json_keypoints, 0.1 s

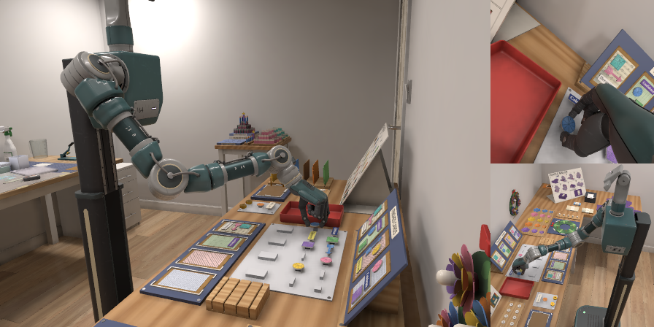R 620 64 21, 3 0 -100, 100 -5 3, 13, tips 15 26 124, 15 66 125, 7 44 67, -10 41 60, -21 40 54. Base. Camera 740 -919 420, -31 93 -21, 95 31 -4
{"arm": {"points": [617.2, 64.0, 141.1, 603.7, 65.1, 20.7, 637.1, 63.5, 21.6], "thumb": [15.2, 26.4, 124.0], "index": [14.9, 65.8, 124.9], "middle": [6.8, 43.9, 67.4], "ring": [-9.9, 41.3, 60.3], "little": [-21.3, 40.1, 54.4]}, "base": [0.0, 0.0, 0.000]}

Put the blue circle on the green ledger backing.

{"arm": {"points": [595.6, 53.2, 155.4, 589.0, 53.0, 35.2, 609.0, 52.1, 35.8], "thumb": [15.3, 30.5, 123.2], "index": [15.3, 62.3, 124.0], "middle": [6.7, 43.8, 67.1], "ring": [-10.0, 41.6, 60.2], "little": [-20.9, 40.0, 54.1]}}
